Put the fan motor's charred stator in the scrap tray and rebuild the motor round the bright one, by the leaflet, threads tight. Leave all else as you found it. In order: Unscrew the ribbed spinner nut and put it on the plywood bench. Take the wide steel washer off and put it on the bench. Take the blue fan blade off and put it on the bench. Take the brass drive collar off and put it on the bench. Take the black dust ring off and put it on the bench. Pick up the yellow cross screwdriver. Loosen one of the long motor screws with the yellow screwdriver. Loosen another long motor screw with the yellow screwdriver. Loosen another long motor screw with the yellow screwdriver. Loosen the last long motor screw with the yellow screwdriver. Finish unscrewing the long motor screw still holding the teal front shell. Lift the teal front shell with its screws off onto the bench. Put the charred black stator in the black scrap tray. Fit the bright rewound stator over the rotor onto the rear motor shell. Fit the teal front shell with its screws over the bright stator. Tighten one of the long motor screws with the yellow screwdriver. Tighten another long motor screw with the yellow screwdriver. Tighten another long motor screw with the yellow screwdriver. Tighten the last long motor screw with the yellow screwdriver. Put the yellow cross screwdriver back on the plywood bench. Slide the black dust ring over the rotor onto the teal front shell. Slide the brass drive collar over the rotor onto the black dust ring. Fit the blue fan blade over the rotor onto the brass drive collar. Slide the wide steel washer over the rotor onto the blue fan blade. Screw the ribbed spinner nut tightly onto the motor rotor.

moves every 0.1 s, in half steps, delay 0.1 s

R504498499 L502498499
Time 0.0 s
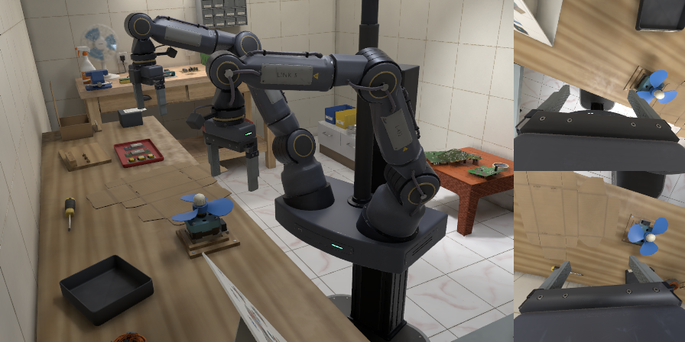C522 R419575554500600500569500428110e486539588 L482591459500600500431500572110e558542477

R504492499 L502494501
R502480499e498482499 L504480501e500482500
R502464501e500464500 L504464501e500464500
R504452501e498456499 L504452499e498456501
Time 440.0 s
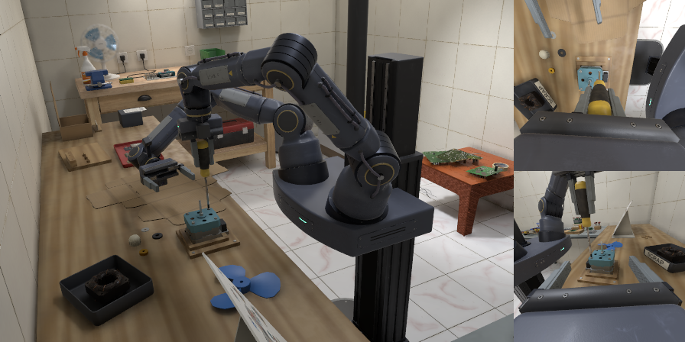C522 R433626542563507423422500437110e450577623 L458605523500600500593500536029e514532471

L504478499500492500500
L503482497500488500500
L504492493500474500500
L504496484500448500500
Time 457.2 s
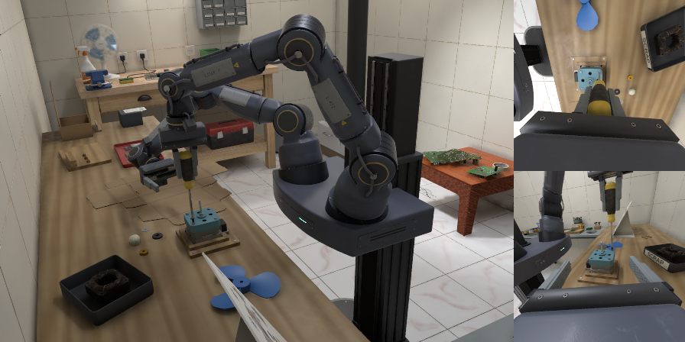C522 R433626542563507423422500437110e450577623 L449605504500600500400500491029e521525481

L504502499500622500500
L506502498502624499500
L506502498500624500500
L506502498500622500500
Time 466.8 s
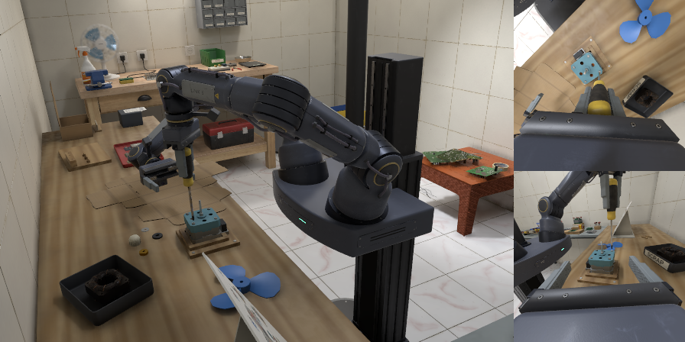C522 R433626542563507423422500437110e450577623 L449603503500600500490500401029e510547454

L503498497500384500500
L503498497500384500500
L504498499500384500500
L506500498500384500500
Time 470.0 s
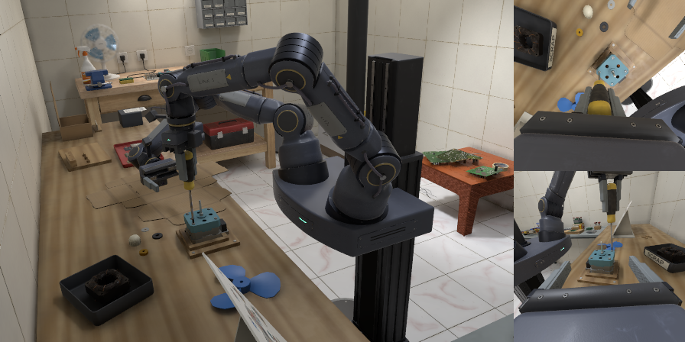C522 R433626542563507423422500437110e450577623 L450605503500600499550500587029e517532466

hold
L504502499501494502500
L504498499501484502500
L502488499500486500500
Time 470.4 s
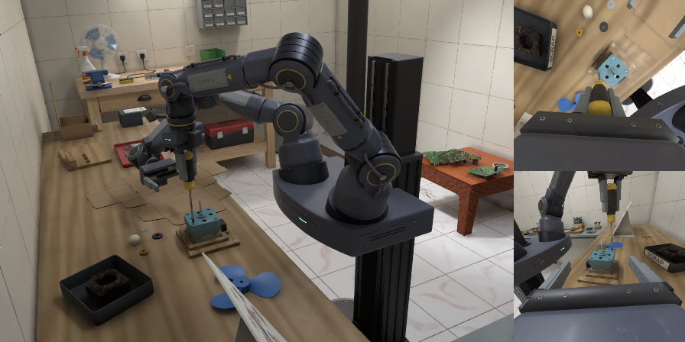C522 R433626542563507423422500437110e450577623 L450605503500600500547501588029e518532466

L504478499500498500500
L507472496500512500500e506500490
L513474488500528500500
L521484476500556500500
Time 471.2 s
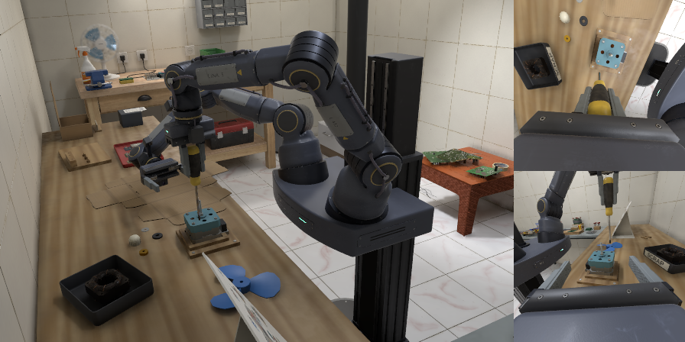C522 R435625539562507422422500438103e450575623 L457600495500600500593500537029e526531457

R545464428500508500460 L532496463500592500500e527510462
R553460416500510500467 L534498462500592500500e527512462
R556458411500512500500 L534498462500594500500
R557456411498512501500 L532496463500594500500
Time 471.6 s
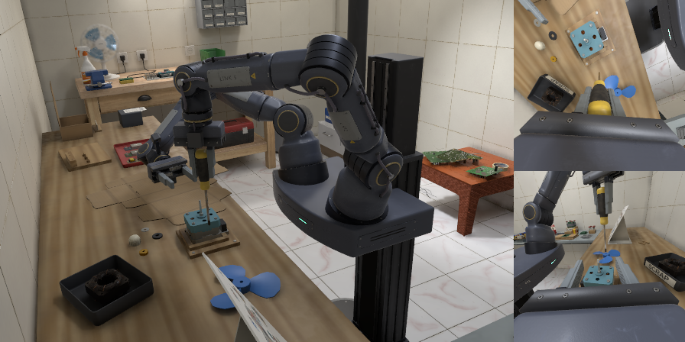C522 R445617522556506418417500444056e452567621 L464599487500600500595500469029e533532449

R557456411498512501500 L532496463500592500500
R556456411499512498500 L530496465500586500500
R556456413499512498500 L527496470500578500500
R553458416498512501500 L519498478500556500500
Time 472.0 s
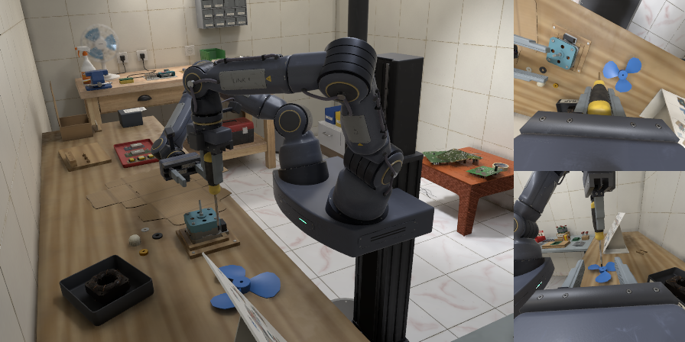C522 R457608503549505413413500451056e452562616 L470599479500600500557500418029e540533444

R548462423498510501500e489500474 L513498488500534500500e506510484
R538470441498508501500 L507498494500516500500
R524482465500506500500
R512490482
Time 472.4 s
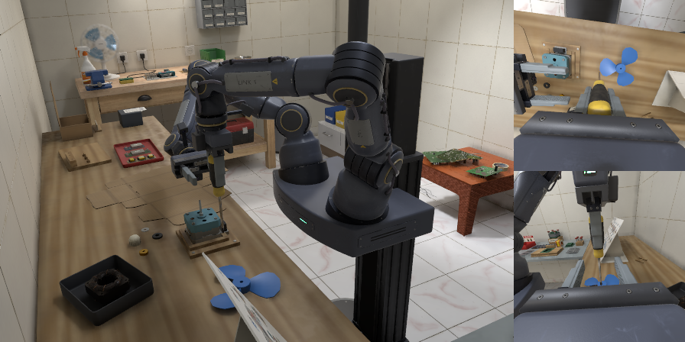C522 R465602490544505410410500456056e450562611 L471599477500600500544500410029e541535442

hold
hold
R501498502
hold
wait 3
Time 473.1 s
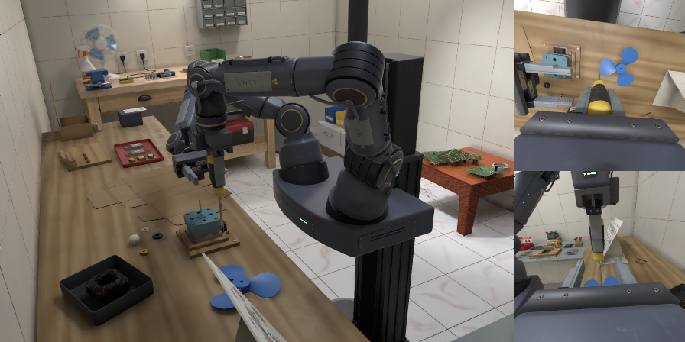C522 R465601489543505410410500457056e450562611 L471599478500600500544500410029e541535442

L502498501
hold
L501498502
R501500502
L502498501
hold
R504498499
R508498492
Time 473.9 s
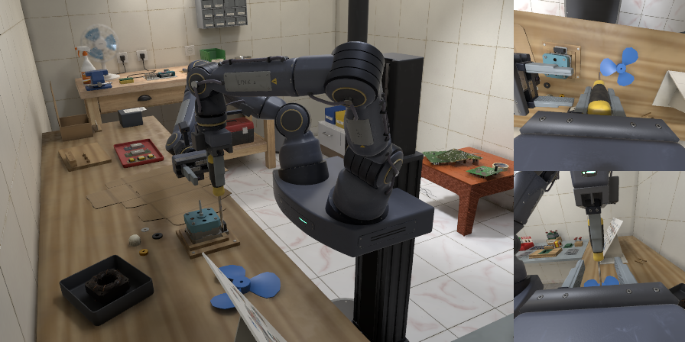C522 R465602490543505410410500457056e450562611 L471599478500600500544500410029e541535442

R515500479
R521500468
R523500461
R522500459
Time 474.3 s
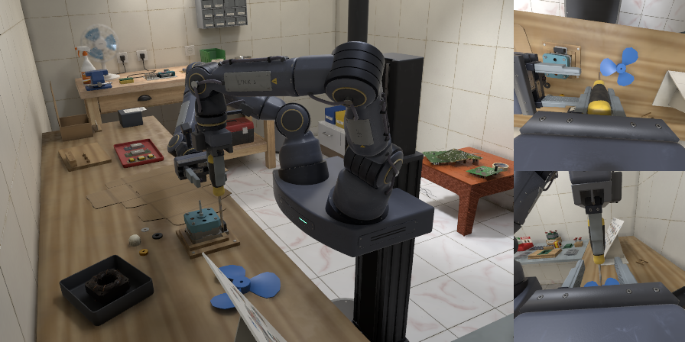C522 R468602485544505410410500456056e448563608 L471599478500600500544500410029e541535442

R523502461
R520502466
R514500476
R509498487
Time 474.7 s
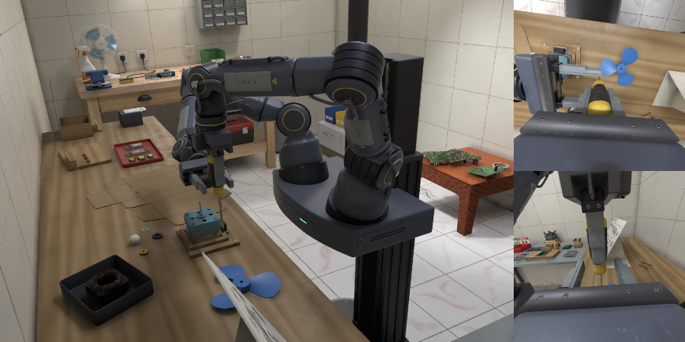C522 R472602477544505410410500456056e446566601 L471599478500600500544500410029e541535442

hold
hold
R501498502500500500460
R501500502500500500460
R502500501500500500460
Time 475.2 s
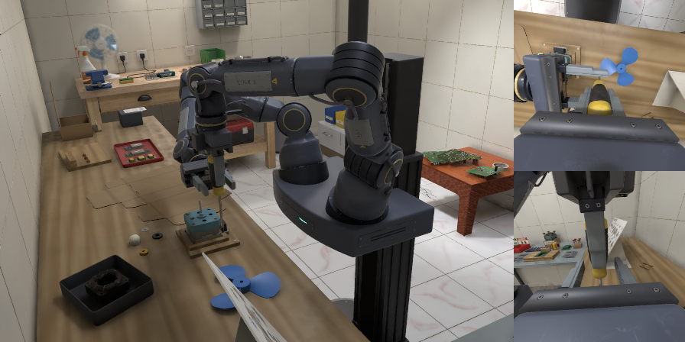C522 R473602475543505410410500456056e445567600 L471599478500600500544500410029e541535442

hold
R502498501500500500460
hold
hold
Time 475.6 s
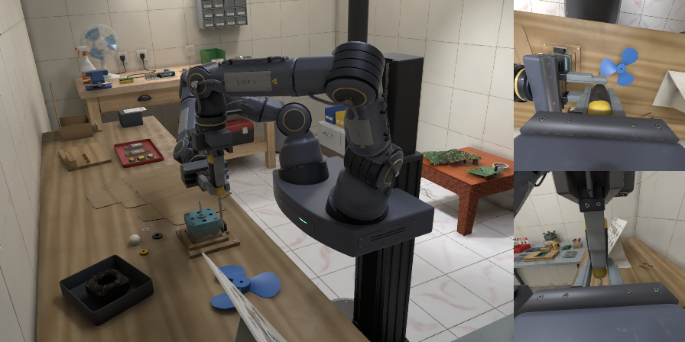C522 R473602475543505410410500457027e445567600 L471599478500600500544500410029e541535442

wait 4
L502500501498502501523
hold
L502500501500500500500
R502498499
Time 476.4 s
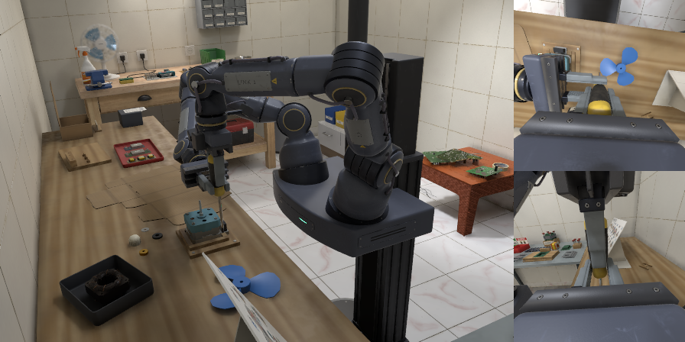C522 R473602475543505410410500457027e445568600 L471599478500600500544500410029e541535442

R502498499
hold
hold
hold
L502484499
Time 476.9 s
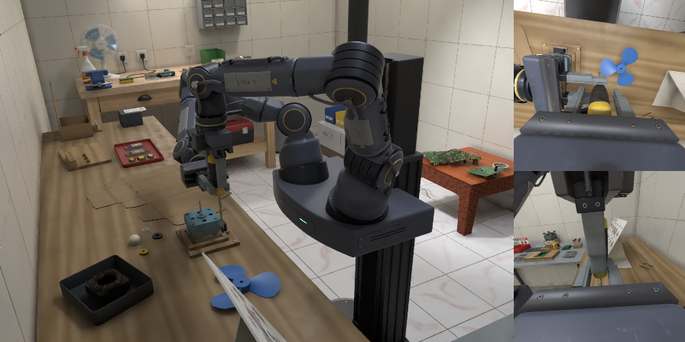C522 R473602475543505410410500456027e445567599 L471599478500600500544500410052e541535442

L502464499
L502436501
L504416501
L513420495501492498500
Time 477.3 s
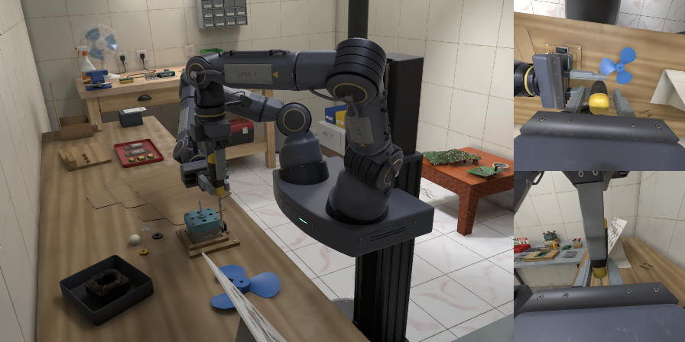C522 R473602475543505410410500456027e445567599 L471589478500600500544500410052e542532444

L528440482502482493540
L553482464507464488540
L573522448511448485540
L582542444514442484540
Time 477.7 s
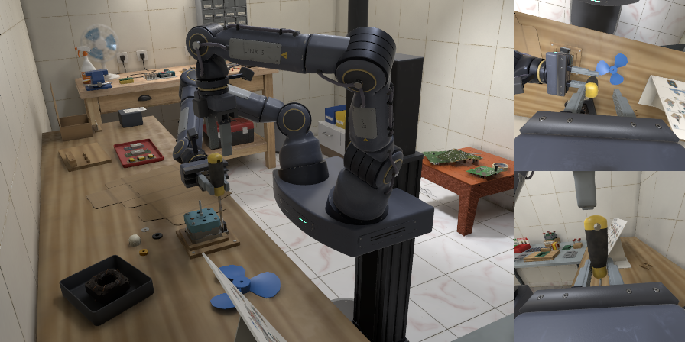C522 R473602475544505410410500456027e445567599 L479581472505600505560500420062e553528446

R502498501500498500500 L586544443516440483540
R499490511500490500500 L586552443516442483526
R497488519504480501500 L587558444519442485500
R499494535512464507500 L583552445519442487500
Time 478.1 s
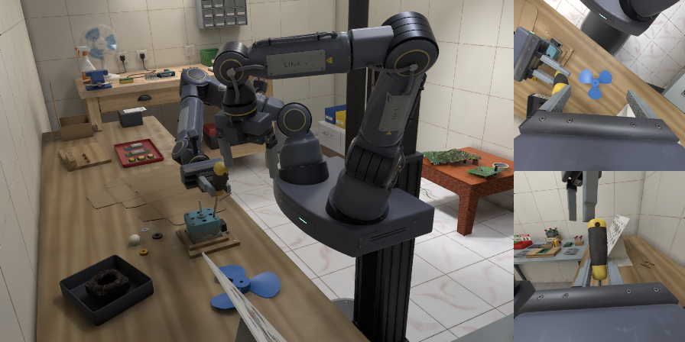C522 R473603476548508413413499451027e447562598 L496590460509597521589502454110e570522453

R497504552521450515500 L581544444520442491500
R496506563522442521500 L577542445521442494500
R492506566523440523500 L574540444520442497500
R490508567519440524500 L574540444520442499500
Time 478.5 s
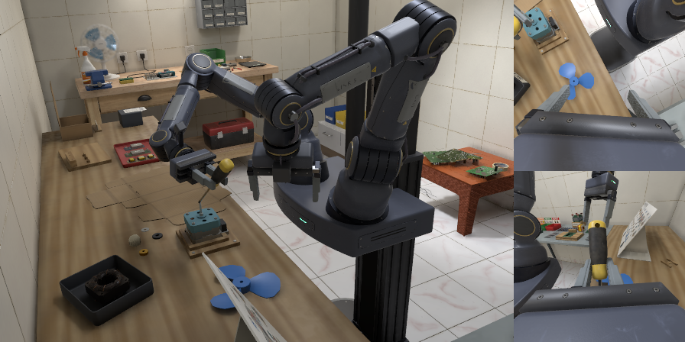C522 R472603488574525438436499423027e451552589 L513600448501592540600501497110e576518463

R488506565515440527500 L572542444521444503500
R488506565513440528500 L572542442520444505500
R486506566509440529500 L571540440518442508500
R484506566506440530500e503502464 L567538441517444508500
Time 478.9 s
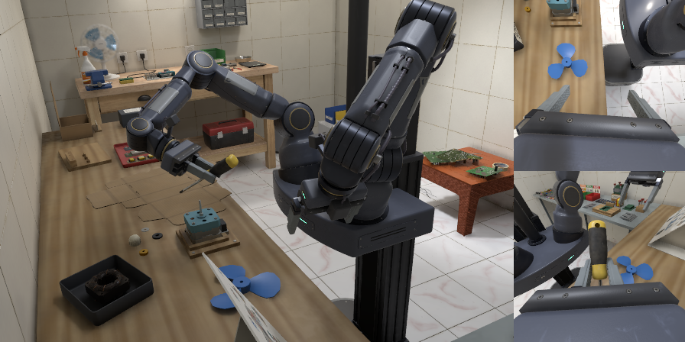C522 R469605500586544473470500405027e452551581 L527608437482585549594500534110e578519463

R480504567502440531500 L561536447515448509500
R480504565500438531500 L547528459510462508500
R477504564495438530500 L530516474508476506500
R475504562493440529500 L514506490503488503500
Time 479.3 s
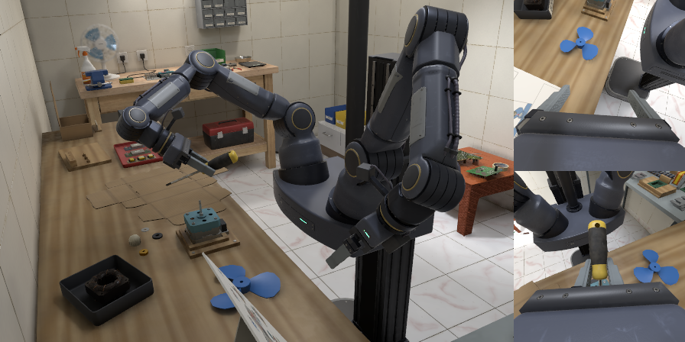C522 R465606513577562510513500401027e454549575 L539616425458578547575500566110e581522457

R475504562489440528500
R474504560486440526500 L501498504
R473502556484440525500
R475502554481442523500e519472543
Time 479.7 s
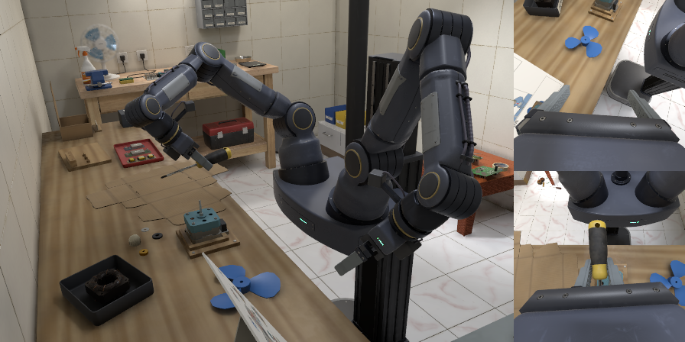C522 R459607526552578534555499416027e458544577 L541617424455576546571500570110e582523456

R474502552479442522500 Le508502498
R472502553476440519500
R474500550475440515500
R477500547474442513500
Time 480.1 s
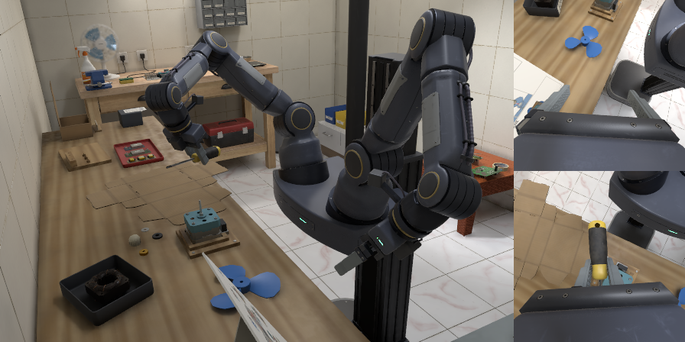C522 R452608538520591536588500453027e465535592 L541617424455576546572501570110e583523456

R479500545471442509500
R479500545470442506500
R479498545472442503500e551482578
R480498544473442499500
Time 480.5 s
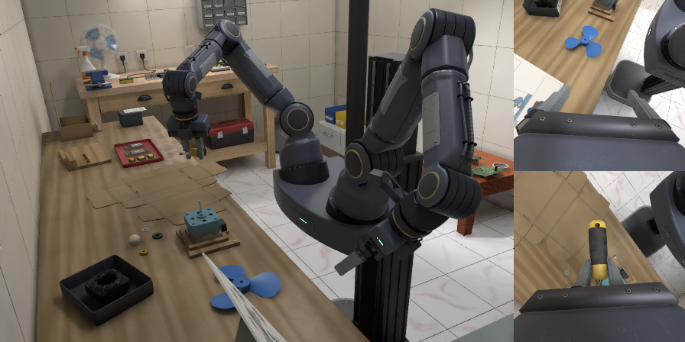C522 R447608548501598520600500495027e476530609 L541617424455576546572500570110e583523456

R484498543472444497500
R490498534479456497500
R493498522487470497500
R497498511493484498500
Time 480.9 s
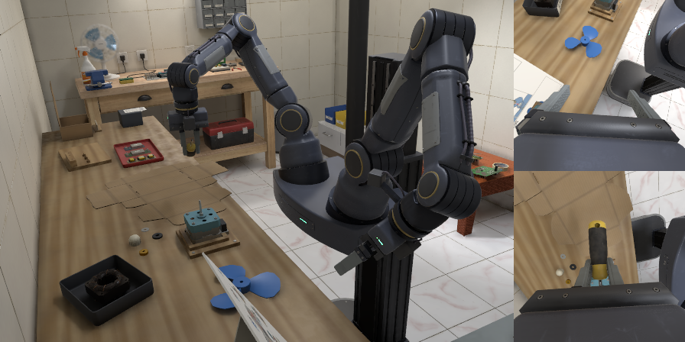C522 R444608556499600503595501531027e485527618 L541617424455576546572500570110e583523456

hold
hold
hold
B499498504
